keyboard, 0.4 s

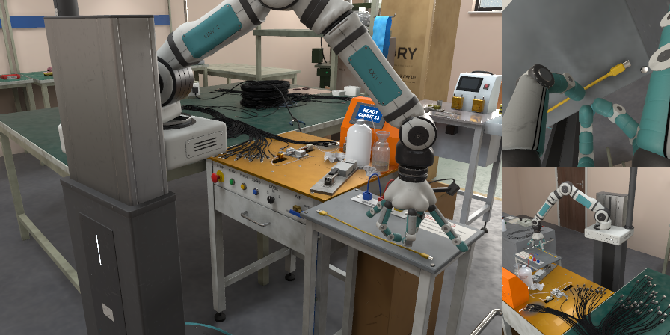R 339 474 841, 0 100 -1, -74 0 -67, 16, tips 0 -16 132, 112 -36 130, 9 13 133, -9 13 133, -113 -37 129. Base. Camera 1277, 0 33 94, 100 1 0

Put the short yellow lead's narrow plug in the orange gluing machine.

> f9 i1
